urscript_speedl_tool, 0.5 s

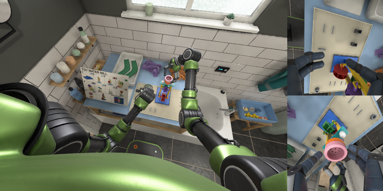R 187 636 494, -17 97 -17, 58 -4 -81, 65, tips 0 -41 145, 12 42 147, -12 41 147. L 31 753 403, 1 98 18, 12 -18 98, 48, tips 0 33 130, 12 -32 131, -12 -32 131. Base. Camera 929, 0 88 48, 100 0 0

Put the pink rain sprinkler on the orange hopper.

speedl(in_tool([-0.057, 0.071, -0.058, 0.00, 0.00, 0.00]), a=5) # right
rq_move(0) # right
set_thumb([0.000, -0.048, 0.000]) # right
set_index([0.000, 0.047, 0.000]) # right
set_middle([0.000, 0.048, -0.001]) # right
speedl(in_tool([0.000, 0.000, 0.000, 0.00, 0.00, 0.00]), a=5) # left
rq_move(159) # left
set_thumb([0.000, 0.000, 0.000]) # left
set_index([0.000, 0.000, 0.000]) # left
set_middle([0.000, 0.000, 0.000]) # left
set_base([0.000, 0.000, 0.000])
